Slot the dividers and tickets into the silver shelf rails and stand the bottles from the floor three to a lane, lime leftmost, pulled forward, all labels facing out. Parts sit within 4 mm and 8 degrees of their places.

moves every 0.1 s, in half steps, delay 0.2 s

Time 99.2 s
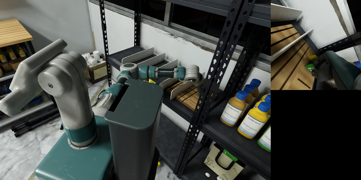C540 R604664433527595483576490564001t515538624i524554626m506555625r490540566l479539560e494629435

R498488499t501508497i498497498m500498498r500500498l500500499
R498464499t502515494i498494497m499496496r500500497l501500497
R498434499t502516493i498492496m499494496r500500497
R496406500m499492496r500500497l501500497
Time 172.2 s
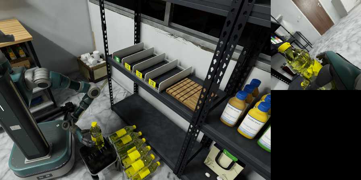C540 R430761429598518507508499400096t515488623i521606624m504606625r487606621l472604602e424703488

R500484521500560496500
R504484521501560498500
R508484521501560498500
R512484519501562498500
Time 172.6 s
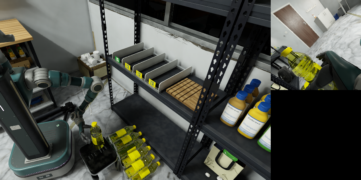C540 R429757432591515461461500408096t515488623i521606624m504606625r487607621l472604602e434686489

R515484518500562500500
R516486516502560501500
R515488514504560500500
R517488510504560500500
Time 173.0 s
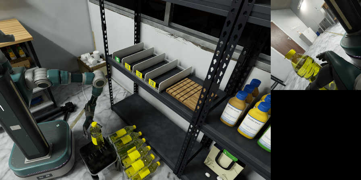C540 R431754434564515425424500435096t515488623i521606624m504606625r487607621l472604602e440673485

R520490509504560500500
R521490508506560501500
R520494505508560502500
R521496500509560501500
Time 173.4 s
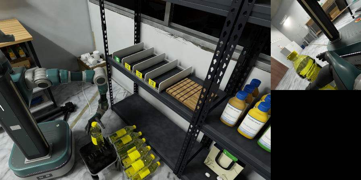C540 R433752436530518406405502470096t515488623i521606624m504606625r487607621l472604602e442667482

R520496498510560499500
R519496495513560498500
R517498494514558496500
R517498491512556495500
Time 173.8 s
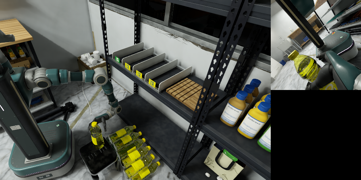C540 R436751436486526404401502515096t515488623i521606624m504606625r487607621l472604602e444665480

R515498490512552495500
R511498490512548495500
R508498491509536496500
R505498491506524497500
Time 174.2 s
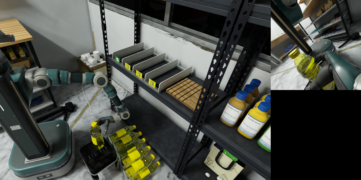C540 R439751434447536423418501557096t515488623i521606624m504606625r487607621l472604602e444671475

R502498497504514498500
hold
hold
hold
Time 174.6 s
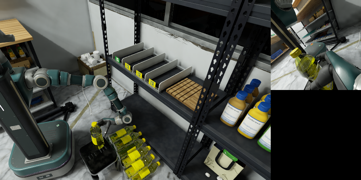C540 R440751434439540431425500566096t515488623i521606624m504606625r487607621l472604602e444673473

hold
hold
R496498500
hold
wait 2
